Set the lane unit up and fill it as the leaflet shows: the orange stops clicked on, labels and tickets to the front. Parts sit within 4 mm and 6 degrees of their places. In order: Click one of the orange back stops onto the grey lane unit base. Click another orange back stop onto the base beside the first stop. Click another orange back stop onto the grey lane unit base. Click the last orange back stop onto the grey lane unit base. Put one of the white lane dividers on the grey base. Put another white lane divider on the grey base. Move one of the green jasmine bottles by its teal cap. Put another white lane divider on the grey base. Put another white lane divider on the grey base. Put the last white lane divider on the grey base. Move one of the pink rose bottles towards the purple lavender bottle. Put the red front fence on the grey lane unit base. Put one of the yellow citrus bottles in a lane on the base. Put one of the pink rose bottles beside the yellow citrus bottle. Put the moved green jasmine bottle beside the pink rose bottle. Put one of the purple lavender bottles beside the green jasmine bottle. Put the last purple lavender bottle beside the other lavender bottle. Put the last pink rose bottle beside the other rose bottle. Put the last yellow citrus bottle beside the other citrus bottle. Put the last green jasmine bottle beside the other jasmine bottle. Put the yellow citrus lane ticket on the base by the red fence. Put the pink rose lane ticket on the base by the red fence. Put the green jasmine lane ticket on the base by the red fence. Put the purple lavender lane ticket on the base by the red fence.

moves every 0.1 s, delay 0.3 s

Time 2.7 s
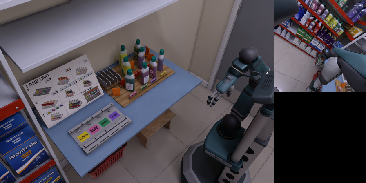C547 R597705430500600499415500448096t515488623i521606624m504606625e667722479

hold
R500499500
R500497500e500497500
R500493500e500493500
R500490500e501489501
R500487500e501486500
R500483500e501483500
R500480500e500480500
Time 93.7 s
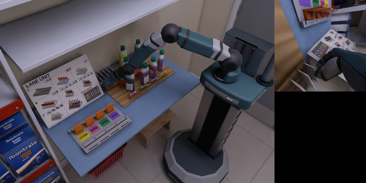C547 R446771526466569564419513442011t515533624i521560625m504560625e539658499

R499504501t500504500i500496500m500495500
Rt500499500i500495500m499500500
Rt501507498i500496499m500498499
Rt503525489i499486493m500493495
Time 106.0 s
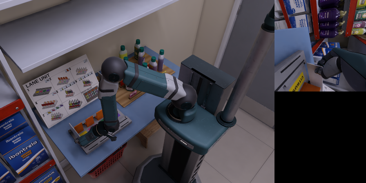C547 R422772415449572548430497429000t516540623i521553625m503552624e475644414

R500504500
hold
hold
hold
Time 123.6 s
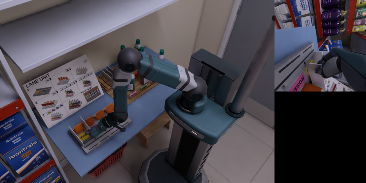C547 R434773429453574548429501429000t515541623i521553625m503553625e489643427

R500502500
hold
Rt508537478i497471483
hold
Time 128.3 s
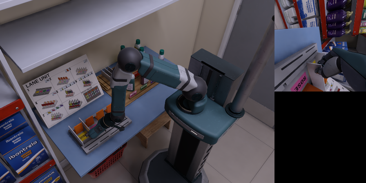C547 R434775428458576549432509427000t515541624i521553625m504553625e490643426

R501502501
R501504501
R501506501
R500506501500500498500
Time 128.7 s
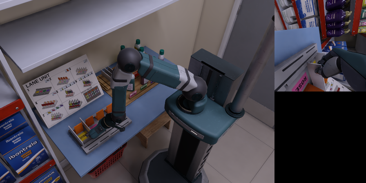C547 R435775428457576549431508428000t515541624i521553625m504553625e489643426

R500503501500500497500
R500501501
hold
hold
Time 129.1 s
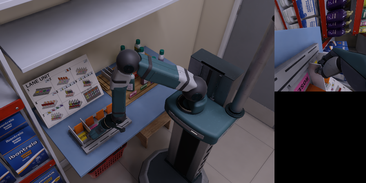C547 R435777429458577549431508428000t515541624i521553625m504553625e488645426

hold
hold
Rt502520491i498483492m500492495
R501501501t499500500i500499500m500499500
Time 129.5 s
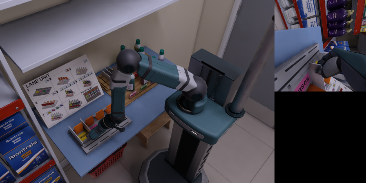C547 R435777429459577549431509428000t515541624i521553625m504552624e488645426

Rt500498500i499502500m500502500
R502502500t499497500i497504500m500505501
Rt500492500i498509499m500510500
Rt500491500i499510499m500510500
Rt500494500i499507500m500507500
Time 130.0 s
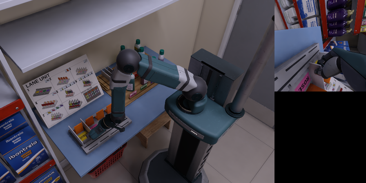C547 R435777429459577549431509428002t516538624i522555626m504554625e488645427

Ri500502500
hold
Ri500499500
hold
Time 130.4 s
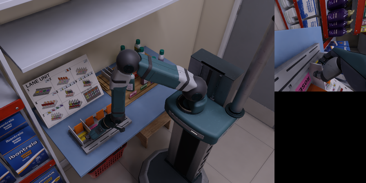C547 R435778429460577549431510428019t515530624i521565625m504564625e488645427

hold
R500492500
R500478500
R500475500
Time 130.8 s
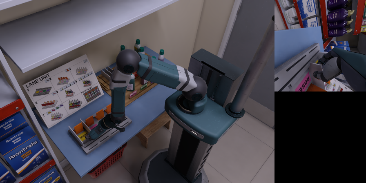C547 R435778429460577549431510428019t516530624i521564625m504564625e488645427

R501485500
hold
hold
hold
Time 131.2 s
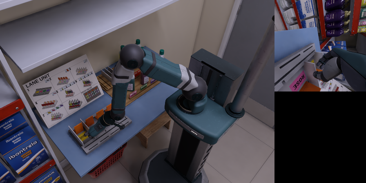C547 R435770429459577549431509428019t516530624i521564625m504564625e492639427

R504493510499503499500t500487500i500513500m500513500
R510486522498507498500t500486500i500514500m500514500
R516481537496512497500
R522479547495516497500
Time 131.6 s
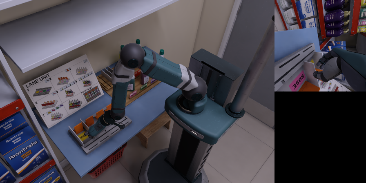C547 R435770429460577549431510428020t516530624i521564625m504564625e492638427

R524478553495518497500
R525479555495519497500
R526479556495520498500
R527479557494522500500
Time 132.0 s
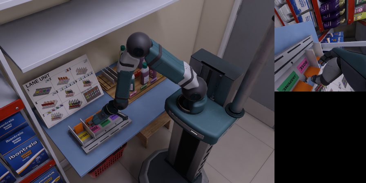C547 R443762444472582551419508442046t515516624i521577625m504578625e498630434

R529479557495523503500
R530480558495523505500
R529481558495524505500
R528482560494525504500
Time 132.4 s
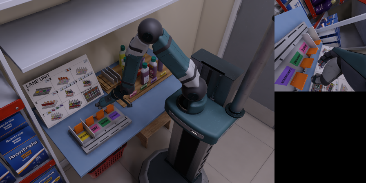C547 R454754466488586549406506467047t515516624i521578625m504578625e509621444

R529483560493525502500
R529483561492525501500
R528484561492525501500
R528484562492525501500
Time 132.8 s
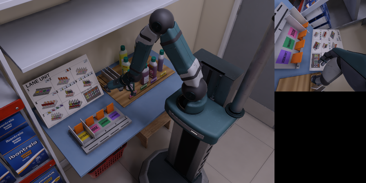C547 R466746488498590544400498500047t515516624i521578625m504578625e521616453

R528486560493523501500
R526488556493521501500
R521493543495516501500
R515497530497511501500
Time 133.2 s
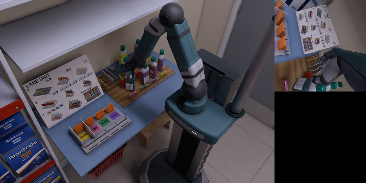C547 R477740511510595531406498535047t515516624i521578625m504578625e531613459

R508500516
R504500507500502500500
hold
hold
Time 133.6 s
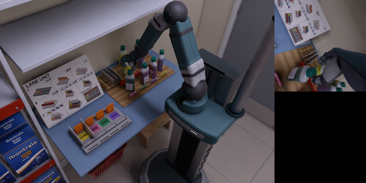C547 R484738526513597522415500553047t515516624i521578625m504578625e535613464

hold
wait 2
R500510500t500505500i500495500m500496500
R500519499
R500523500t500505500m500496500
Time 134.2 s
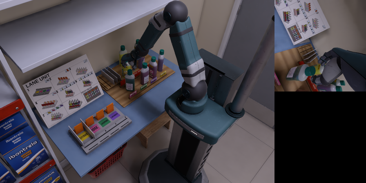C547 R485738527514597522416500554047t515516624i521578625m504578625e535613464

R500521500t500504500i500495500m500496500
R500513500t500503500m500496500
R500505500500500500500t499503500i500496500m500496500
Rt499503500i500496500m500496500
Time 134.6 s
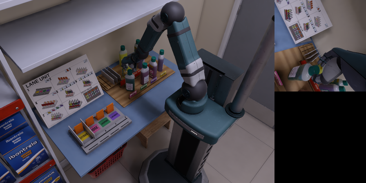C547 R485744527514597522415500553039t516520624i521573625m504574625e532616468

Rt500504500i500496500m500496500
Rt500499500i500496500m500496500
Ri500501500m500496500
Ri500501500m500496500
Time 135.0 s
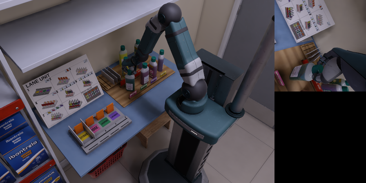C547 R485747527514597522416500553031t515523624i521568625m504570625e531618470

Rm500496500
Rt500504500i500497500m500500499
R500498499t501509498i500494498m500499499
R500489499
R501478499t500508498i500495498m500497499
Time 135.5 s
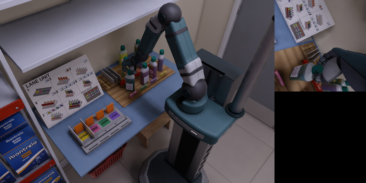C547 R485747527514597522416500553030t515522624i521568625m504565625e531618470

R507469496t500509499i499494499
R513464491500501500500t500510498i499493499m500496499
R520459485500502500500t500512497i499492498
R524456482500502500500t501514496i500490497m501495498
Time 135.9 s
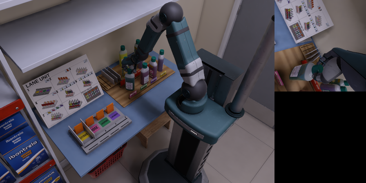C547 R485743527514597522415500553027t516524624i521566625m504566625e533616467

R526456481500502500500t501515496i500489497
R525460481499502499500
R523466484499502499500i499490497m500495498
R519473488500502500500
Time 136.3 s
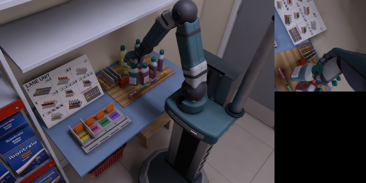C547 R492727521514597522417500555025t515525624i521565625m504565625e545607454

R511484493
R504493498
hold
hold
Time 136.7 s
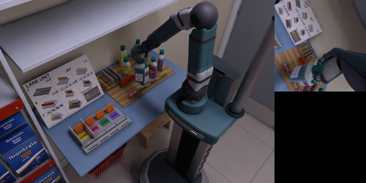C547 R501713514515597521418500557025t515525624i521565625m504565625e558602437

R501500500
hold
hold
hold
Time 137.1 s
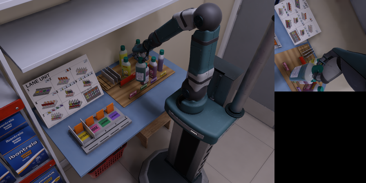C547 R502712514515597521418500558025t515525624i521565625m504565625e559602435

hold
hold
hold
hold
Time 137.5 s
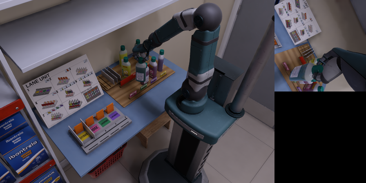C547 R502712514515597521418500558025t515525624i521565625m504565625e559602435

hold
B498500500
B492500500
B482500500
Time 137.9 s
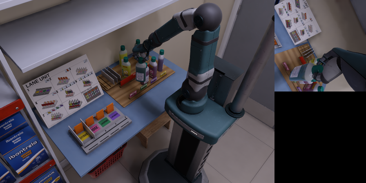C547 R502712514515597521418500558025t515525624i521565625m504565625e559602435

B472500500
R502499502499500500500 B462500500
B454500500
B447500500
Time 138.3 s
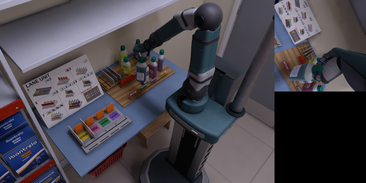C547 R504712516515596522418500558025t515525624i521565625m504565625e561602438

B441500500
B435500500
B431500500
B428500500
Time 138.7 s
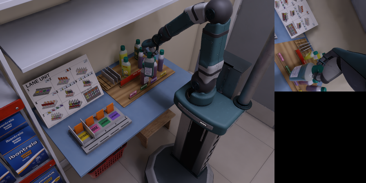C547 R518712528515597521418500558025t515525624i521565625m504565625e574602450

B427500500
B427500500
B429500500
B431500500
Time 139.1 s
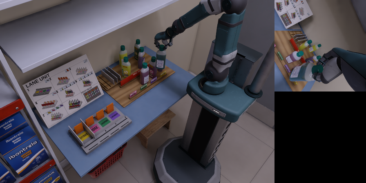C547 R538712548515597521418500558025t515525624i521565625m504565625e595602469

B436500500
B441500500
B448500500
B455500500
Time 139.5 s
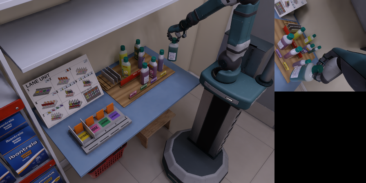C547 R560712568515597521418500558025t515525624i521565625m504565625e616602489

B464500500
B472500500
B482500500
hold
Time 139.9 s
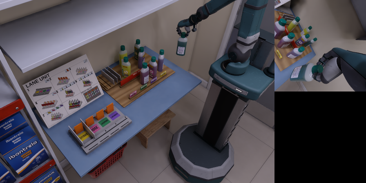C547 R576712583515597521418500558025t515525624i521565625m504565625e632602505

hold
hold
B499500500
R497499496500498500500
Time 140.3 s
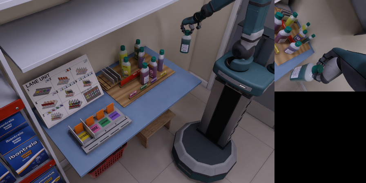C547 R583712589515597521418500558025t515525624i521565625m504565625e639602510

R491500487500495500500
R481502474500491500500
R472506462500488500500
R467509455500485500500
